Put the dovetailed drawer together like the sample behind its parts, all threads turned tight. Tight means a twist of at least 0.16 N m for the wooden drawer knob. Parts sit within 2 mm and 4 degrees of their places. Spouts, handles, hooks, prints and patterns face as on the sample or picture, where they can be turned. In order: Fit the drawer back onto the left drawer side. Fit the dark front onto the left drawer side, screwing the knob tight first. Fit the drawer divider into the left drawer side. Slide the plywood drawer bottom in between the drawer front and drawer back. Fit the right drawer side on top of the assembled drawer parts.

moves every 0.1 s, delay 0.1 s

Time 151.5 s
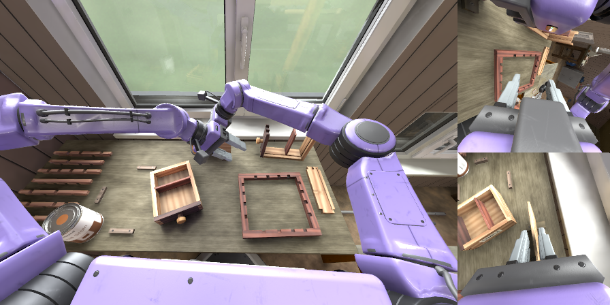C553 R475609357443582500501501600022e571561304 L507594323576564506564424505056e393534283 E503553

hold
R500500500500500500478
hold
hold
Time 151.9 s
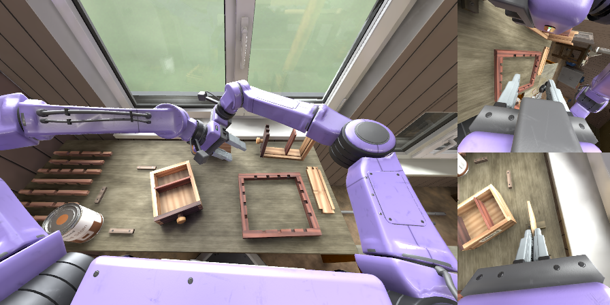C553 R475609357443582500501501600005e571561304 L507594323576564506564424505056e393534283 E503553

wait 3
R500495500
R500490500
R501479500
R503469499
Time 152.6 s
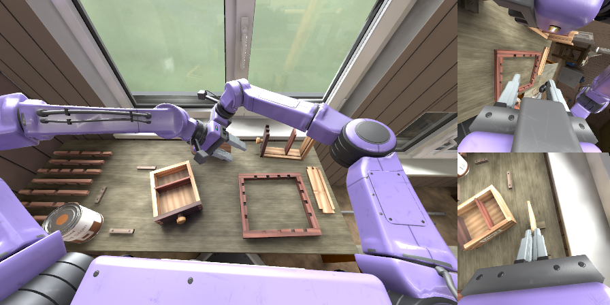C553 R475608357443582500501501600005e571561303 L507594323576564506564424505056e393534283 E503553

R507456500
R512448499
R520443499
R528441499500501500500
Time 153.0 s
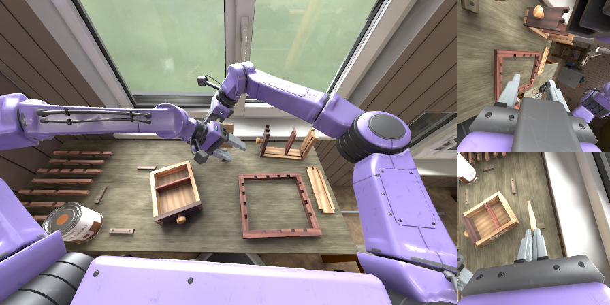C553 R477594357443582500501500600005e572555302 L507594323576564506564424505056e393534283 E503553

R537443499
R544446498500502500500
R550451498
R555456498
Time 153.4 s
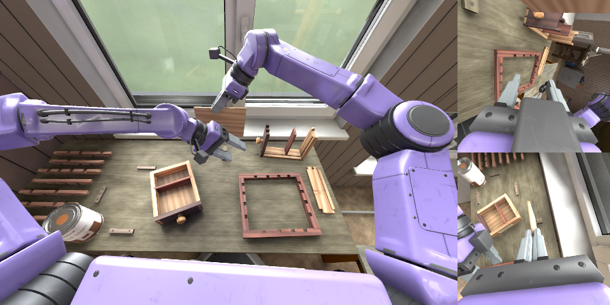C553 R489576357443582502503500600005e579547299 L507594323576564506564423505056e393534283 E503553

R560463498500501500500
R564470498
R567477497500502500500
R569484497
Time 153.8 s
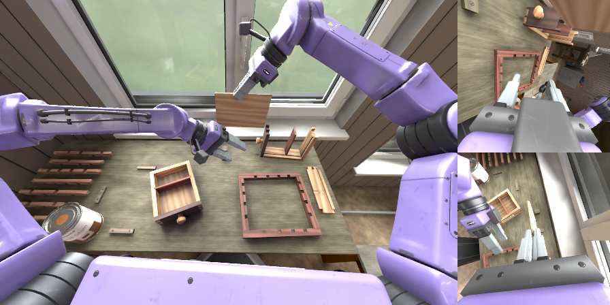C553 R511563356443582503505500600005e593542291 L507594323576564506564423505056e393534283 E503553

R570490497500502500500
R571497498
R570504498500502499500
R569511498500502499500
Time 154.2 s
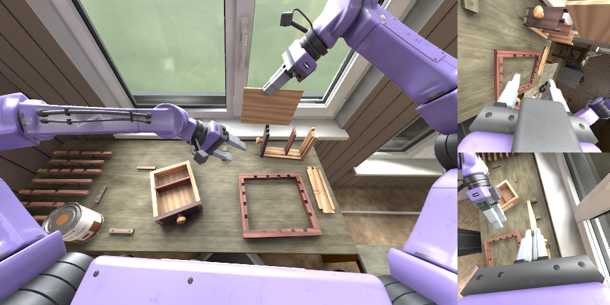C553 R531560355442582504506500600005e602542286 L507594323576564506564423505056e393534283 E503553

R563517498
R555521498499502500500
R540519499
R527515499
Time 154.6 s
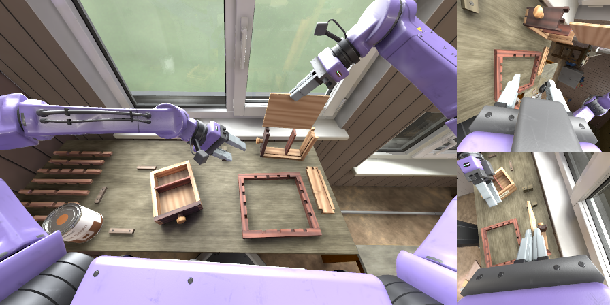C553 R551565355443582505509500600005e612545279 L507594323576564506564424505056e393534283 E503553

R514509499
R507505499
hold
hold
